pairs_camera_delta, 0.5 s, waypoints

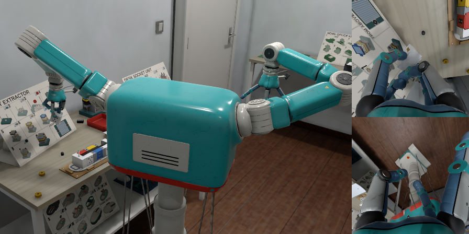R 366 -55 1496, -4 91 41, -32 38 -87, 19, tips 0 -16 123, 93 0 111, 0 16 123, -96 0 108. L -547 -16 1692, -13 88 46, 98 19 -9, 0, tips 0 -18 98, 17 0 124, 0 -19 87, -16 0 124. Base. Camera 912, 4 -91 -41

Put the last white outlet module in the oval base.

R: position x=+0 y=+0 z=+0 grip=+1 thumb thumb_x=+0 thumb_y=+0 thumb_z=+0 index index_x=+3 index_y=+0 index_z=-3 middle middle_x=+0 middle_y=+0 middle_z=+0 ring ring_x=+0 ring_y=+0 ring_z=+0 | L: position x=+68 y=+22 z=+9 rotation rx=-8.8 ry=+37.3 rz=+16.9 thumb thumb_x=+0 thumb_y=-4 thumb_z=-8 index index_x=-6 index_y=+0 index_z=-3 middle middle_x=+0 middle_y=+0 middle_z=+4 ring ring_x=+7 ring_y=+0 ring_z=-3
